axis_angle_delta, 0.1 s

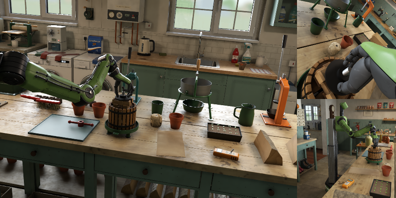R 559 -573 229, 0 0 -100, 25 -97 0, 46, tips 15 16 124, 24 77 126, 7 77 125, -10 40 66. Base. Camera -1048 -606 766, 94 -7 -33, -5 -100 7

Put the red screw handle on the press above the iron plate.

position: 0.1 0.0 0.0; rotation: 0.67 -0.56 0.49 0.2; gripper: 4.6; thumb: 0.0 0.0 0.0; index: 0.0 0.0 0.0; middle: 0.0 0.0 0.0; ring: 0.0 0.0 -0.1
base: 0.0 0.0 0.0
